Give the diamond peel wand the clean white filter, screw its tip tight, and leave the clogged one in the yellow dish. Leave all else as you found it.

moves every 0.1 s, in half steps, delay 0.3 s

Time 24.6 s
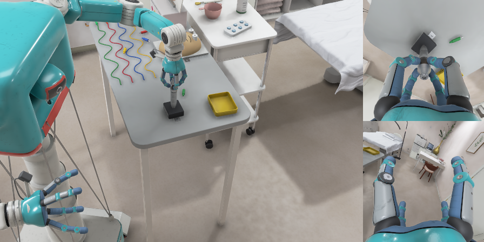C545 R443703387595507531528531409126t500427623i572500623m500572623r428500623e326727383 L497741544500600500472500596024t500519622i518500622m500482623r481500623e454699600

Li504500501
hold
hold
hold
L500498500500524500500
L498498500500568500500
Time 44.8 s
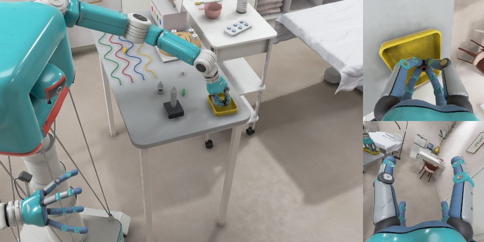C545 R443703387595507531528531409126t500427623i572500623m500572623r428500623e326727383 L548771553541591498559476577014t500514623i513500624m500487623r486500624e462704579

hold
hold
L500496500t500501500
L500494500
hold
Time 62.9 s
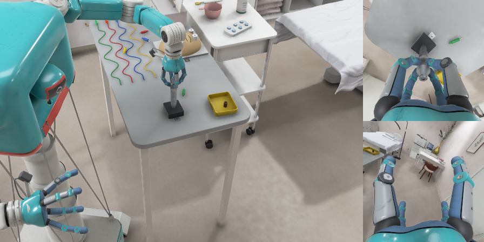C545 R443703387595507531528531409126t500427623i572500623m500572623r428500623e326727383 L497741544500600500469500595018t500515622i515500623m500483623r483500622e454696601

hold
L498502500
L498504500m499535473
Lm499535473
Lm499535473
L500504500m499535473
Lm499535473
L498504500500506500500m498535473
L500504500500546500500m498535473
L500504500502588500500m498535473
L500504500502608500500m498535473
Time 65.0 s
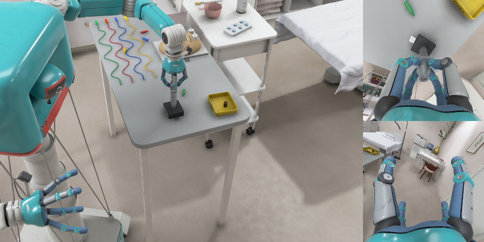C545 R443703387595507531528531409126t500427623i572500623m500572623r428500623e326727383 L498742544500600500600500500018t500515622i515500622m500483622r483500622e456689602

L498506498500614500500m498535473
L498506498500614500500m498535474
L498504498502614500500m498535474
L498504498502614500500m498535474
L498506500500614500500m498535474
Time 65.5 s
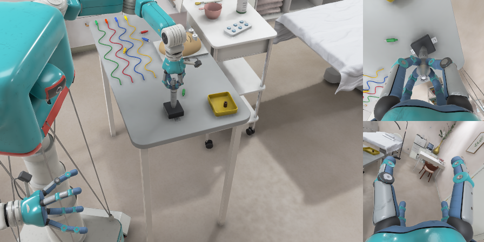C545 R443703387595507531528531409126t500427623i572500623m500572623r428500623e326727383 L498742544500600500551500414018t500515622i515500622m500483622r483500622e456686602

L498506500500614500500m498535474
L498504500502614500500m498535474
L498504500502614500500m498535474
L498506500502614500500m498535474
L498506500500614500500m498535474
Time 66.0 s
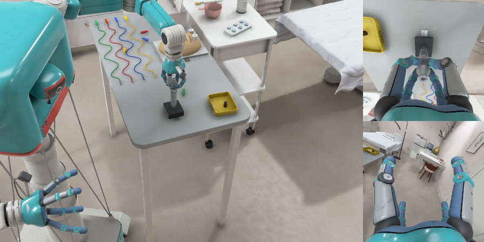C545 R443703386595507531528531409126t500427623i572500623m500572623r428500623e326727383 L498742543501600500452500412018t500515622i515500622m500483623r483500622e457684603

L498506500500614502500m498535474
L498506500502614500500m498535474
L498504500502614500500m498535474
L498504502502614500500t499475483m498535473
L498506502502606500500t499481489i472500481m498528482r528500482
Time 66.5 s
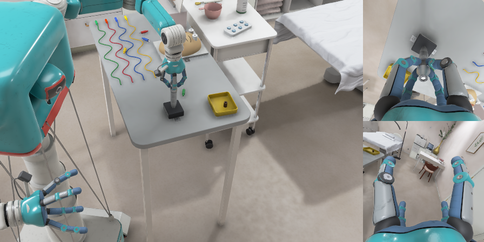C545 R443703387595507531528531409126t500427623i572500623m500572623r428500623e326727383 L497742544500600500400500497018t500515622i515500622m500483623r483500622e457681603

L498504500500568500500t500493497i489500495m499511496r511500496
Lt500501500i501500500m500499500r499500500
Lt500502500i502500500m500498500r498500500
Lt500503500i502500500m500497500r497500500
L498504500t500504500i503500500m500497500r497500500
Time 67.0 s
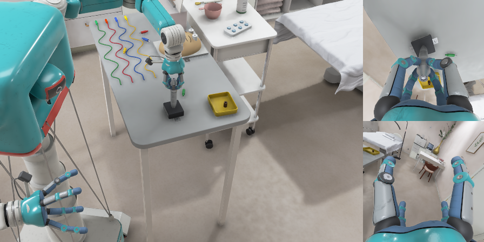C545 R443703387595507531528531409126t500427623i572500623m500572623r428500623e326727383 L497742544501600500429501571020t500516623i516500623m500483623r482500623e457680603

Lt500509500i510500500m500491500r491500500
Li509500500m500493500
Lr495500500
hold
hold
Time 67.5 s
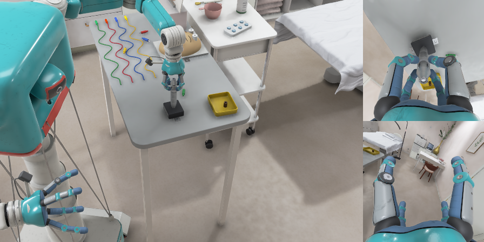C545 R443703387595507531528531409126t500427623i572500623m500572623r428500623e326727383 L497743544500600500430500571034t500524623i523500623m500476623r476500623e457680603

hold
L500498500500494500500
L500496500500454500500
L500494500500412500500
L500494500500392500500
L500494500498388500500
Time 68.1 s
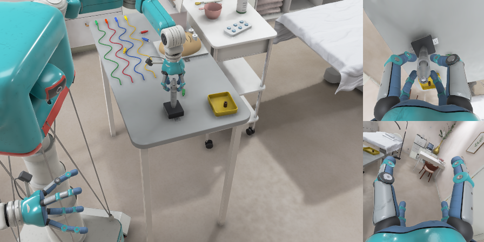C545 R443703387595507531528531409126t500427623i572500623m500572623r428500623e326727383 L497743544500600500426500567041t500527623i527500623m500473623r473500623e457680603

L500494500498388500500
L500492502498388500500
L500494500498388500500
L498496500500386500500
L498498500500386502500
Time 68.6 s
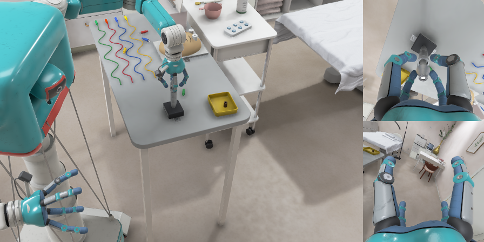C545 R443703387595507531528531409126t500427623i572500623m500572623r428500623e326727383 L498742544500600500403500474041t500527623i527500623m500473623r473500623e457682603

L500498500498388500500
L500498500498388500500
L498496500498388500500
L498496500500388500500
L498498500500388500500
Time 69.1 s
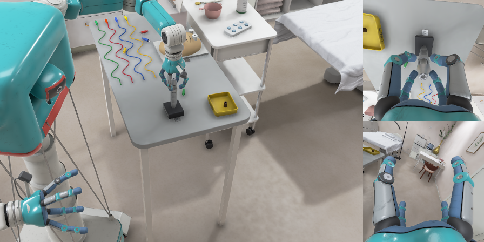C545 R443703387595507531528531409126t500427623i572500623m500572623r428500623e326727383 L498742544500600500474500403041t500527623i527500623m500473623r473500623e457683603

L500498500498388500500
L500498500498388500500
L500498500500386500500
L498498500500386500500
L498498500498388500500
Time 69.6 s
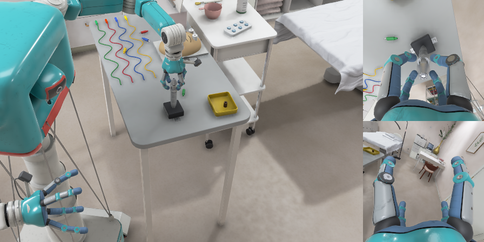C545 R443703387595507531528531409126t500427623i572500623m500572623r428500623e326727383 L498741544500600500570499429041t500527623i527500623m500473623r473500623e456686603

L498498500498388500500
L500498500498386500500
L500498500500388502500
L500496500500388502500
L500498500500388500500
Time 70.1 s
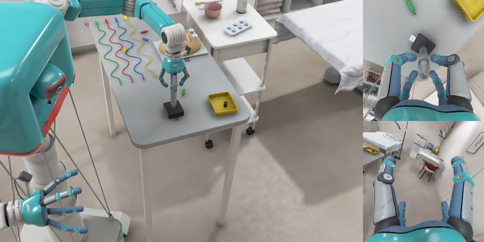C545 R443703387595507531528531409126t500427623i572500623m500572623r428500623e326727383 L497741544500600500597500526041t500527623i527500623m500473623r473500623e456689602

L498498500498386500500
L498498500498388500500t500497500i496500500m500504500r504500500
L500496500500388500500t500496500m500505500
L500498500500396500500t500496500i496500500m500505500r504500500
L498498500500432500500t500496500i495500500m500505500r504500500
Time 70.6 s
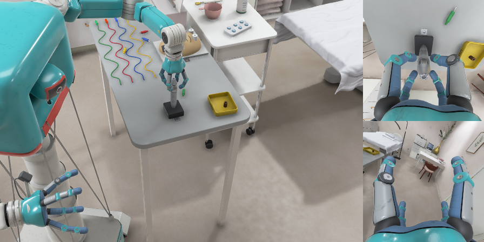C545 R443703387595507531528531409126t500427623i572500623m500572623r428500623e326727383 L497741544500600500526500597040t500527623i527500623m500473623r473500623e455693602

Lt500496500m500505500r504500500
L500496500500496500500t500496500i495500500m500505500r504500500
L500498500t500496500i495500500m500505500r505500500
Lt500496500i495500500m500506500r505500500
Lt500501500i495500500m500501499r505500500
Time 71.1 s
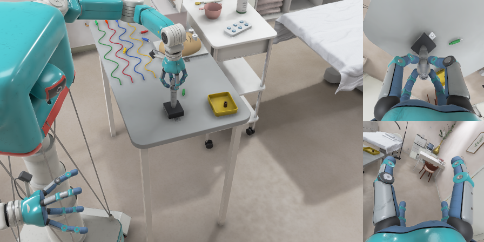C545 R443703387595507531528531409126t500427623i572500623m500572623r428500623e326727383 L497741544500600500467500594027t500520623i521500623m500480623r479500623e455695601

Lt500495498i493500497m500508496r507500497
Lt500485492i479500488m500523487r521500488
Lt500476485i467500476m500534476r532500476
Lt500475483i465500472m500536472r535500473
L500496500500524500500
L498496500500568500500r534500474
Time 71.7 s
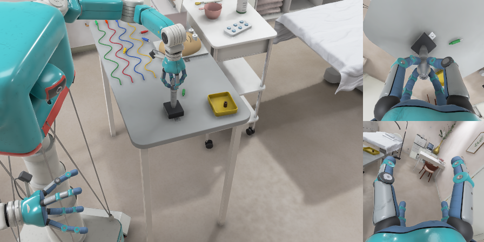C545 R443703387595507531528531409126t500427623i572500623m500572623r428500623e326727383 L498741544500600500467500594020t500517623i516500623m500484623r483500623e455695601

L498496502500602498500
L498496502500612498500
L498496502502612500500
L498496502502612500500
L498496502502612500500
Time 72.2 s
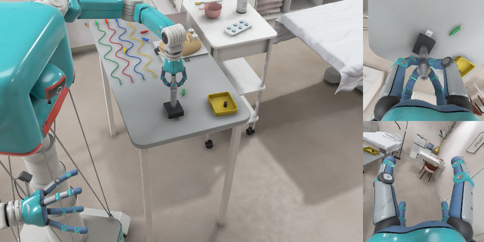C545 R443703387595507531528531409126t500427623i572500623m500572623r428500623e326727383 L498742544500600500510500600018t500516622i516500622m500484623r484500622e455694602

L498496502502614500500
L498496502502614500500
L500496502500612498500
L500496502500612498500
L500496502502612500500
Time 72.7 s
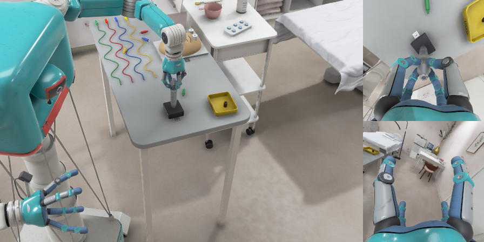C545 R443703387595507531528531409126t500427623i572500623m500572623r428500623e326727383 L498742544500600500591500542018t500516622i515500622m500484623r484500622e455690602

L500496500502612500500
L500496500500612498500
L500496500500612498500
L500496500502612500500
L500496500502612500500
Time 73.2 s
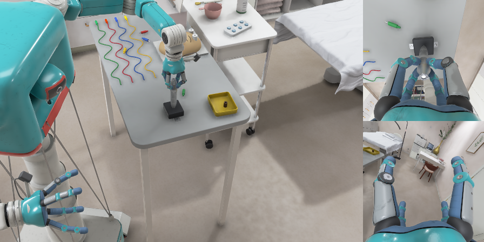C545 R443703386595507531528531409126t500427623i572500623m500572623r428500623e326727383 L498742544500600500582500442018t500516622i516500622m500484623r484500622e456687603

L500496500500612500500
L500496500500614500500
L500496500500614498500
L500496498500614498500
L500496498500612500500
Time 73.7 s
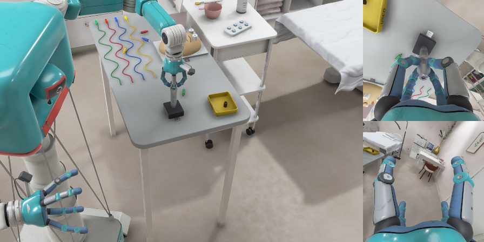C545 R443703387595507531528531409126t500427623i572500623m500572623r428500623e326727383 L498742544500600500492500400018t500516622i516500622m500484623r484500622e457684603

L500496498502612500500
L498496498502612500500
L498496498500612500500
L498496498500614500500
L498496500500614500500
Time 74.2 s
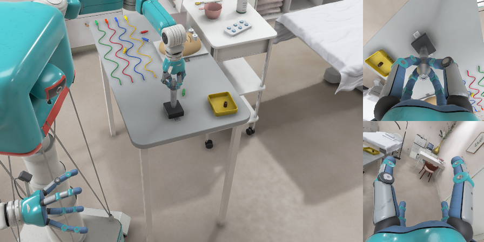C545 R443703387595507531528531409126t500427623i572500623m500572623r428500623e326727383 L498742544500600500410500457018t500516622i515500622m500484623r484500622e457682603

L498496500500612500500
L498496500502586500500t500487493i480500489m500520489r520500489
L498496500500544500500t500500501i499500500m500501500r501500500
L498496500500512500500t500501500i501500500m500499500r499500500
Lt500502500i502500500m500498500r498500500
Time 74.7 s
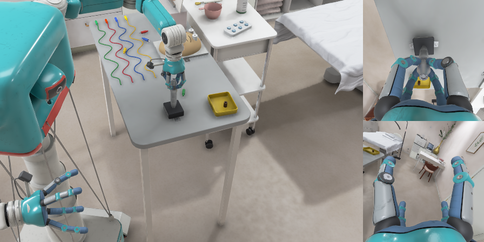C545 R443703387595507531528531409126t500427623i572500623m500572623r428500623e326727383 L498742544500600500418500557018t500516622i516500622m500484623r484500622e457680603

Lt500503499i503500499m500497499r497500499
Lt500508499i509500499m500491499r492500499
Lt500508500i508500500r492500500
Lt500505501r494500501
Lm500497501
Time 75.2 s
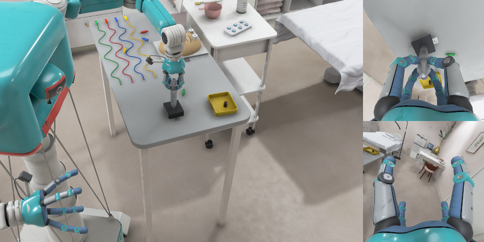C545 R443703387595507531528531409126t500427623i572500623m500572623r428500623e326727383 L498742544500600500430500571025t500520623i519500623m500481623r480500623e457680603

hold
Li501500500
hold
L498498500500476500500
L500498500500432500500
L500498500500402500500
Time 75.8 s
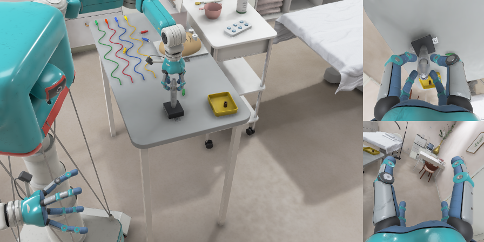C545 R443703387595507531528531409126t500427623i572500623m500572623r428500623e326727383 L498742544500600500430500571041t500527623i527500623m500473623r473500623e457680603

L500498500498392500500
L498498502498390500500
L498498502500390500500
L500498500500392500500
L500498500498390500500
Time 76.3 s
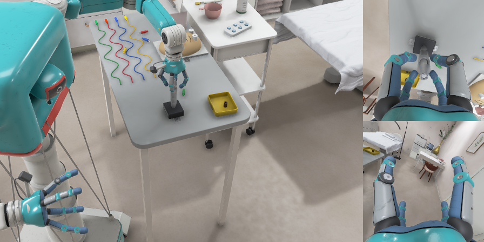C545 R443703386595507531528531409126t500427623i572500623m500572623r428500623e326727383 L498742544500600500400500506041t500527623i527500623m500473623r473500623e457681603

L500498500498390500500
L498496500500388500500
L498498500500390500500
L500498500498390500500
L500498500498390500500t500495500i496500500m500506500r505500500
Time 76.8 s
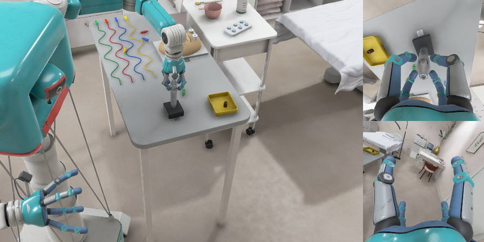C545 R443703387595507531528531409126t500427623i572500623m500572623r428500623e326727383 L498742544500600500443500418041t500527623i527500623m500473623r473500623e457683603

L498498500500390500500
L498498500500416500500t500495500i496500500m500506500r505500500
L500496500500458500500t500495500i496500500m500506500r505500500
Lt500495500i496500500m500506500r505500500
Lt500495500i496500500m500506499r506500500
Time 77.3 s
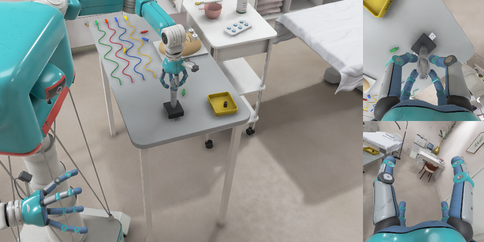C545 R443703387595507531528531409126t500427623i572500623m500572623r428500623e326727383 L498742544500600500538500407032t500523623i524500623m500477624r477500623e456685603

Lt500499500i496500500r506500500
Li495500500m500501499r501500499
Lt500500499i495500500r500500499
Lt500488495i487500493m500516492r516500492
Lt500480490i477500485m500527484r528500484
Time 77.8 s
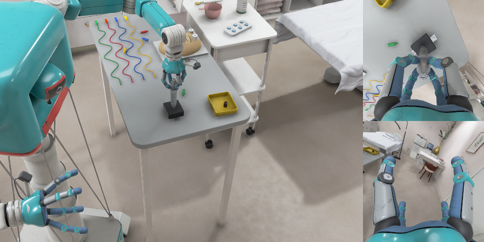C545 R443703387595507531528531409126t500427623i572500623m500572623r428500623e326727383 L498742544500600500547500412024t500519624i519500623m500482624r482500624e456686603

L498498500500520500500t500475484i469500476m500535475r536500474
L498496500500558500500t500475484i468500477m500535474
L500496500500586500500i468500477r535500474
L500496500500594500500
L500496500500594498500
L500496500500594498500
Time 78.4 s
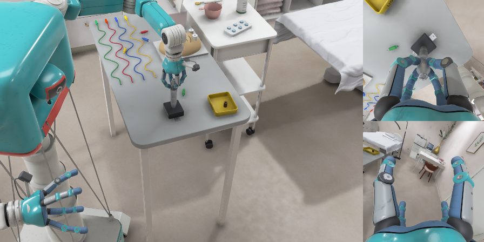C545 R443703387595507531528531409126t500427623i572500623m500572623r428500623e326727383 L498742544500600500529500404019t500516623i516500622m500484623r484500623e456685603

L500496500502594498500
L500496500502596500500
L500496500500594500500
L500496500500594500500i468500476
L498496500500574500500t500474482i467500474m500536471r536500471
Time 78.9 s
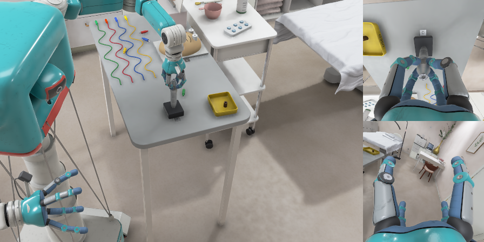C545 R443703387595507531528531409126t500427623i572500623m500572623r428500623e326727383 L498742544500600500446500416019t500516623i516500622m500484623r484500623e457683603

L500496500500538500500t500475483i467500475m499536473r536500473
Lt500476484i468500476m499535474r535500474
hold
hold
L498496500500546498500m499534474
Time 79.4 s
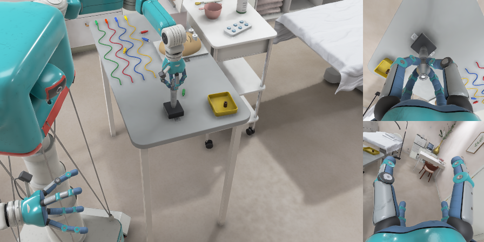C545 R443703387595507531528531409126t500427623i572500623m500572623r428500623e326727383 L498742544500600500405500469019t500516622i516500622m500484623r484500623e457682603

L498496500502584498500m499534474
L498496500502564500500m499535474
hold
hold
hold
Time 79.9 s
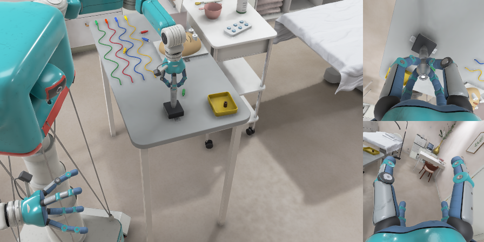C545 R443703387595507531528531409126t500427623i572500623m500572623r428500623e326727383 L498742544500600500400500500019t500516622i516500622m500484623r484500623e457681603

L498496500500546500500
L498496500500586500500
L498496500500564500500
L498496500500524500500
hold
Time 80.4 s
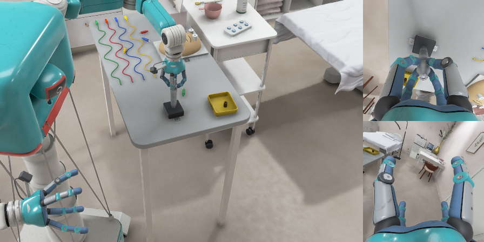C545 R443703387595507531528531409126t500427623i572500623m500572623r428500623e326727383 L498742544500600500403500523019t500516622i516500622m500484623r484500623e457681603

hold
L498496500500536500500
L498496500500566500500
L498496500500550500500
Lm499535474
